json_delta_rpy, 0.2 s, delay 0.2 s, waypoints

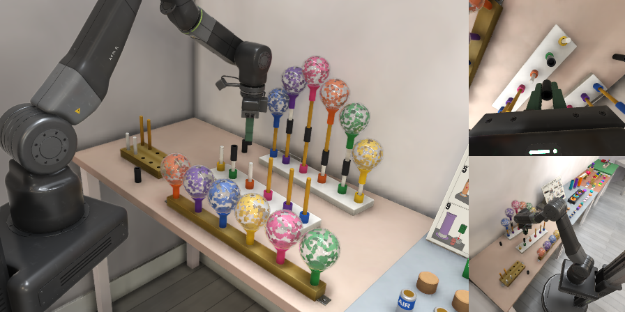R 571 -255 169, 0 1 -100, 94 34 0, 17. Base. Camera -518 -669 661, 83 35 -43, 41 -91 4

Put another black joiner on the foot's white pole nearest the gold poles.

{"arm": {"position": {"x": -36.1, "y": -26.2, "z": -5.9}, "rotation": {"roll": -0.3, "pitch": 0.1, "yaw": 0.6}, "grip": 0.00}, "base": {"forward": 0.2, "left": 0.7, "turn_left": 0.0}}
